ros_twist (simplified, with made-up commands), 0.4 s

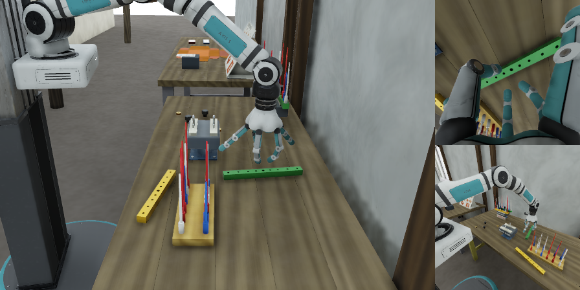R 670 -304 70, -1 0 -100, 7 -100 0, 46, tips 0 -31 146, 113 -37 129, 18 25 147, -18 26 147, -113 -37 129. Base. Camera 361 -1269 561, 16 89 -42, 98 -17 2

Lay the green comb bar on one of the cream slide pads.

twist: {linear: {x: 0.015, y: -0.017, z: -0.065}, angular: {x: 0.00, y: 0.00, z: -0.19}}
gripper: {position: 0.046}
thumb: {thumb_x: 0.000, thumb_y: 0.000, thumb_z: 0.000}
index: {index_x: 0.000, index_y: 0.000, index_z: 0.000}
middle: {middle_x: 0.000, middle_y: 0.000, middle_z: 0.000}
ring: {ring_x: 0.000, ring_y: 0.000, ring_z: 0.000}
little: {little_x: 0.000, little_y: 0.000, little_z: 0.000}
cmd_vel: {linear: {x: 0.000, y: 0.000}, angular: {z: 0.000}}
